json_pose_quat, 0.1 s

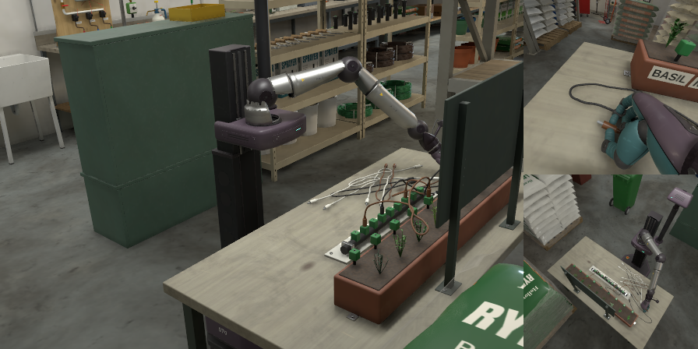R 633 468 -1, 8 42 -90, 98 -20 0, 0, tips 18 36 106, 18 58 108, 7 43 66, -10 40 59, -21 40 53. Base. Camera 1397 -1479 845, -63 68 -38, 75 66 -6
{"arm": {"position": [0.633, 0.468, -0.001], "rotation": [0.138, -0.755, -0.618, -0.169], "gripper": 0.000, "thumb": [0.018, 0.036, 0.106], "index": [0.018, 0.058, 0.108], "middle": [0.007, 0.043, 0.066], "ring": [-0.010, 0.040, 0.059], "little": [-0.021, 0.040, 0.053]}, "base": [0.000, 0.000, 0.000]}

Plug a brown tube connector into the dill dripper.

{"arm": {"position": [0.633, 0.467, 0.018], "thumb": [0.018, 0.043, 0.103], "index": [0.020, 0.050, 0.104], "middle": [0.007, 0.044, 0.064], "ring": [-0.010, 0.040, 0.057], "little": [-0.021, 0.040, 0.052]}}
